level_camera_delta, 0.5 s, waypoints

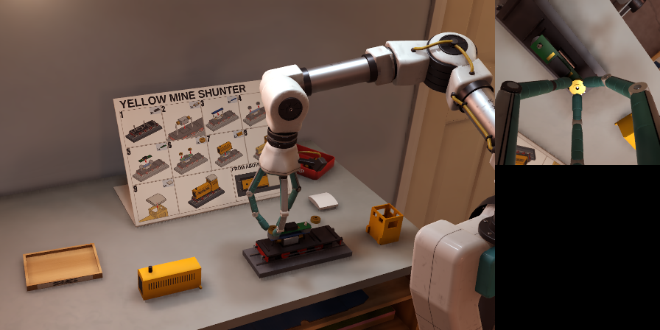R 100 784 1153, 0 100 0, -73 0 -68, 19, tips 0 -16 199, 14 8 199, -14 7 199. Camera 878, 3 48 88, 100 -5 0

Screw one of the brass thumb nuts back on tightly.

R500499501500530500485t500510497i486493495m514491495
